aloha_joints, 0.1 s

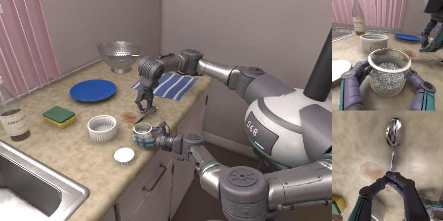R joints 91 63 100 103 -101 -101 -99, 359 -294 43, 15 -19 -97, -71 66 -24, 0, tips 0 -2 95, 8 3 97, -8 3 96. L joints 82 -3 72 90 -12 48 16, 379 -186 24, 69 -71 -15, -72 -69 0, 51, tips 0 32 95, 8 -30 96, -8 -30 96. Torso joints 290. Camera 482 349 485, -26 -79 -56, -96 29 4
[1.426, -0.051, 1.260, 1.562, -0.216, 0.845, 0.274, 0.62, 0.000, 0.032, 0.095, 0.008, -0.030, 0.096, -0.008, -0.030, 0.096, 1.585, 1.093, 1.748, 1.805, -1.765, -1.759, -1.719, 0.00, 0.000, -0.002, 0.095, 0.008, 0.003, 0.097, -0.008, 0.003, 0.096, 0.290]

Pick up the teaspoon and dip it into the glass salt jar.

[1.426, -0.051, 1.259, 1.562, -0.216, 0.845, 0.274, 0.44, 0.000, -0.006, 0.080, 0.008, 0.002, 0.087, -0.008, 0.002, 0.087, 1.584, 1.098, 1.741, 1.832, -1.788, -1.753, -1.691, 0.00, 0.000, 0.001, 0.094, 0.008, -0.001, 0.095, -0.008, 0.000, 0.095, 0.290]
